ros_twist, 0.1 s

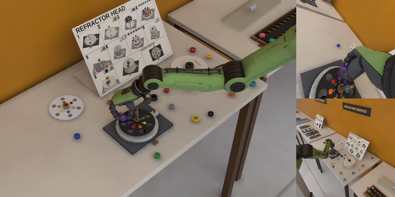R 681 -307 81, -1 0 -100, 93 -37 -1, 21, tips 14 28 124, 24 65 125, 6 64 125, -10 43 56. Base. Camera 825 822 1286, -15 -70 -70, -98 20 1

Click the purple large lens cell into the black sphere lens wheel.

twist: {linear: {x: 0.001, y: -0.001, z: -0.018}, angular: {x: 0.00, y: -0.03, z: 0.01}}
gripper: {position: 0.007}
thumb: {thumb_x: 0.000, thumb_y: 0.000, thumb_z: 0.000}
index: {index_x: 0.000, index_y: 0.000, index_z: 0.000}
middle: {middle_x: 0.000, middle_y: 0.000, middle_z: 0.000}
ring: {ring_x: 0.000, ring_y: 0.000, ring_z: 0.000}
cmd_vel: {linear: {x: 0.000, y: 0.000}, angular: {z: 0.00}}
